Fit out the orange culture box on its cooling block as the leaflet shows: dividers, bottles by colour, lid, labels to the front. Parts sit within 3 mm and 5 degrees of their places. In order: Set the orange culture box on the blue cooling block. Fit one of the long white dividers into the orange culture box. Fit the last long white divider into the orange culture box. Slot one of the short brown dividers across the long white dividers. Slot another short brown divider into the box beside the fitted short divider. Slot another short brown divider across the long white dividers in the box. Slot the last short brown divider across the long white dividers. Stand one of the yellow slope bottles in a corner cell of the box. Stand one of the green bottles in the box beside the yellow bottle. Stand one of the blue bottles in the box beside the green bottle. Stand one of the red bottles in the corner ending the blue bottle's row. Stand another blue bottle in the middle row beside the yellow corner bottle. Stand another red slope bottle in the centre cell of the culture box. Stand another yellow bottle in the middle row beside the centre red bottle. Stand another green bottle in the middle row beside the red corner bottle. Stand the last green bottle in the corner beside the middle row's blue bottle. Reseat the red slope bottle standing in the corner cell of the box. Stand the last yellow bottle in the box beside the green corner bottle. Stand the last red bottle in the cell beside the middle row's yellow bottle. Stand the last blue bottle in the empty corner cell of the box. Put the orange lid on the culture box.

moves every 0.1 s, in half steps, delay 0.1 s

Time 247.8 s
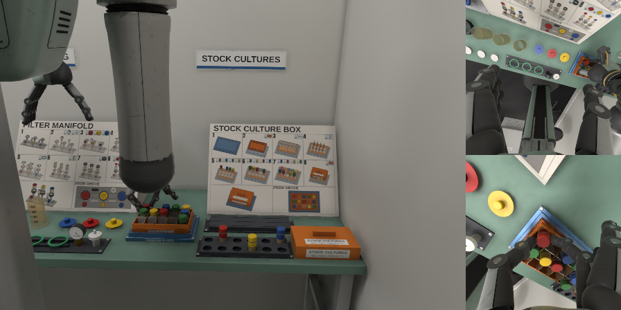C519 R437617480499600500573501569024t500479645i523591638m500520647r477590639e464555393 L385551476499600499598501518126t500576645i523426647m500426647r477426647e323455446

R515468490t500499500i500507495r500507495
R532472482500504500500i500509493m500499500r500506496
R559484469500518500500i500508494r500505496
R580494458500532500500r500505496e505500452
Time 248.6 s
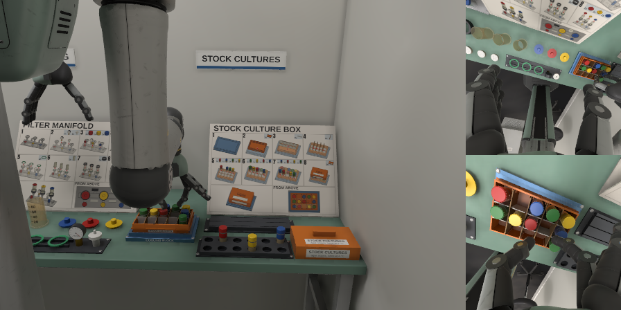C519 R461611468499600501594501535026t500477646i523602630m500521647r477600632e465555378 L385551476499600499598501518126t500576645i523426647m500426647r477426647e323456446

R582498459498562499500r500502498e498496470
R582498459500562500500
R582498459500560500500r500503497
R583500457500560500500
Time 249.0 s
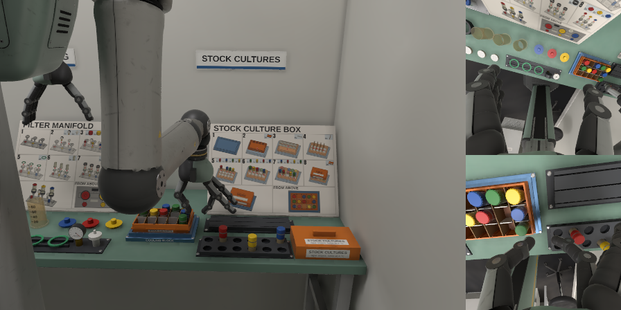C519 R480611460499600501599501490026t500477646i523602629m500521647r477600631e463553371 L385551476499600499598501518126t500576645i523426647m500426647r477426647e323455446

R582498459501560498500
R584498460501560498500
R589498457500558500500
R587500456500554500500
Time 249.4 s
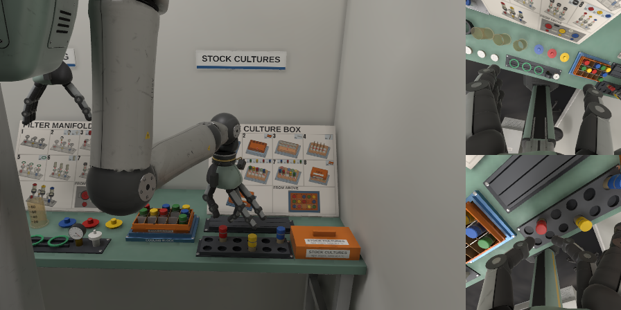C519 R498611451499600501584502446026t500477646i523602629m500521647r477600631e460553369 L385551476499600499598501518126t500576645i523426647m500426647r477426647e324455446

R576502461498536499500
R563508470498520499500
R539522480
R515534490501502498500
